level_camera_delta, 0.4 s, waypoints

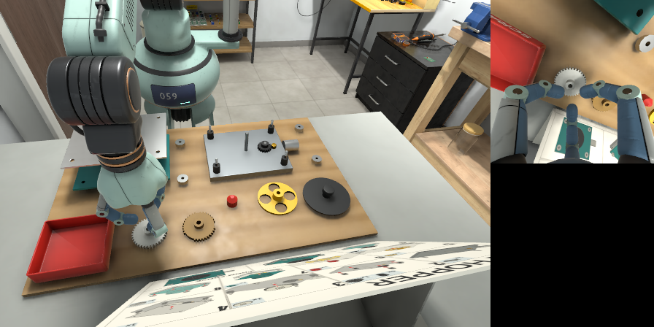R -151 417 268, 1 100 -1, 98 -1 19, 27, tips 0 -21 133, 18 10 133, -18 10 132. Base. Camera 470, 3 71 71, 100 -5 0

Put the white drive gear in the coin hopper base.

R498535499500500501501t500500500i500500500m500500500
